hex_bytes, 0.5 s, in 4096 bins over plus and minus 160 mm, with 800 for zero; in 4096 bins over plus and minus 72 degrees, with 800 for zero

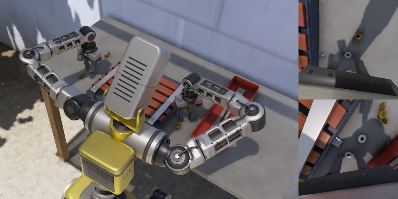R 213 1150 989, 0 100 0, 96 0 27, 40. L -240 1150 1281, 0 100 0, -83 0 56, 40. Base. Camera 1992, 3 73 68, 100 -4 0

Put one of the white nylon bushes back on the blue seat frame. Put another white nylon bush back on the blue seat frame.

7FA7FF845800800800FFF80B7F884A800800800FFF800800800
